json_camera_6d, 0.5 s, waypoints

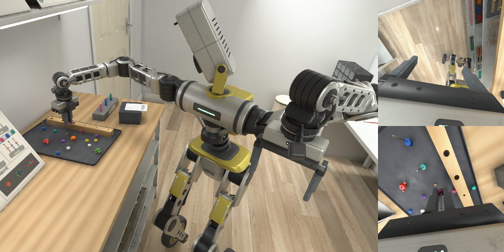R -568 -19 1228, -11 85 52, 44 -43 79, 13. L 193 116 559, -10 85 52, -81 -37 46, 110. Base. Camera 742, 10 -85 -52
{"right": {"position": [-0.568, -0.019, 1.228], "rotation": [-0.892, -0.311, 0.327, 0.439, -0.428, 0.790], "gripper": 0.013}, "left": {"position": [0.193, 0.116, 0.559], "rotation": [-0.581, 0.371, -0.724, -0.808, -0.373, 0.457], "gripper": 0.110}, "base": [0.000, 0.000, 0.000]}

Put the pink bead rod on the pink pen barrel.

{"right": {"position": [-0.491, -0.127, 1.318], "rotation": [-0.903, -0.299, 0.310, 0.418, -0.439, 0.795], "gripper": 0.009}, "left": {"position": [0.193, 0.116, 0.559], "rotation": [-0.581, 0.370, -0.724, -0.807, -0.373, 0.457], "gripper": 0.110}, "base": [0.000, 0.000, 0.000]}
